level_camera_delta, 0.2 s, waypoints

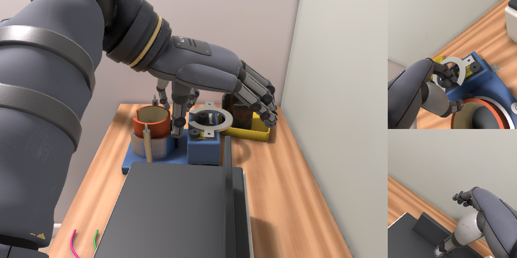R 34 201 340, 21 97 15, 97 -23 11, 96, tips 15 -12 123, 21 106 124, 4 106 125, -13 107 122, -28 104 102. L -44 359 679, 0 100 -2, -100 0 2, 37, tips 15 -20 125, 23 -72 126, 6 -72 125, -10 -40 61, -22 -39 56. Base. Camera 517, 0 54 84, 100 0 0

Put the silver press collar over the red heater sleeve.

R501500500500500500500 L542488506t500499500i500500500m500500500r500500504l500500503 B500500500
